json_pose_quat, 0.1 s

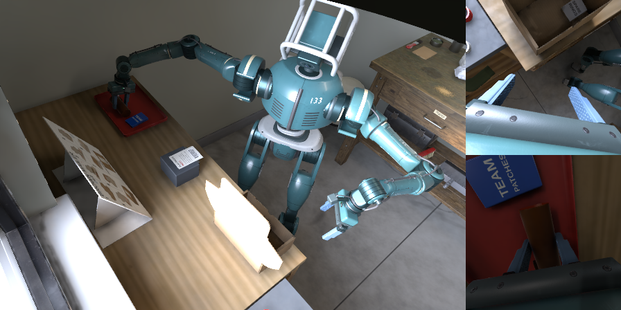R 151 -777 882, 19 -10 -98, 85 -48 22, 44. L 453 227 1012, 9 -35 -93, -97 -26 0, 100. Base. Camera 1155 64 1957, -65 -17 -74, -37 92 11
{"right": {"position": [0.151, -0.777, 0.882], "rotation": [0.094, 0.858, 0.502, 0.057], "gripper": 0.044}, "left": {"position": [0.453, 0.227, 1.012], "rotation": [0.112, 0.781, -0.598, 0.143], "gripper": 0.100}, "base": [0.000, 0.000, 0.000]}

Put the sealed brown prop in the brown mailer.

{"right": {"position": [0.151, -0.777, 0.888], "gripper": 0.034}}
